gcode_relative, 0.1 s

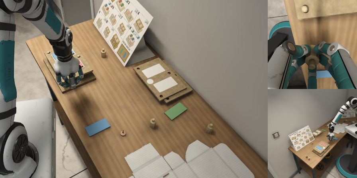R 205 439 122, 0 -1 -100, 78 -63 0, 22, tips 0 -19 146, 17 -6 147, 11 15 146, -11 15 146, -18 -6 146. Base. Camera 306 -334 984, 15 62 -77, 98 -19 4

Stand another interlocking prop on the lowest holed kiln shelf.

G91 G1 X-9.8 Y24.7 Z4.6 A-0.1 B0.0 C-0.3 S6.9
